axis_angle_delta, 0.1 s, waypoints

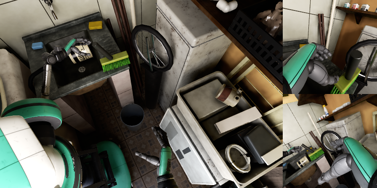R 405 -38 1168, -37 85 -38, 82 49 29, 96, tips 15 -12 123, 21 106 124, 4 106 125, -13 107 122, -28 104 102. L 309 600 1081, 81 -17 -56, -35 -90 -24, 62, tips 15 -8 124, 21 -85 125, 4 -86 125, -12 -86 121, -27 -88 109. Camera 356 -141 1820, 15 41 -90, 92 -38 -2

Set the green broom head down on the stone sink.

right position: 0.0 0.0 0.0; rotation: 0.20 -0.97 -0.17 0.5
left position: -1.4 1.5 -1.0; rotation: -0.10 0.31 0.95 1.6; gripper: 6.2; thumb: 0.0 0.0 0.0; index: 0.0 0.0 0.0; middle: 0.0 0.0 0.0; ring: 0.0 0.0 0.0; little: 0.0 0.0 0.0
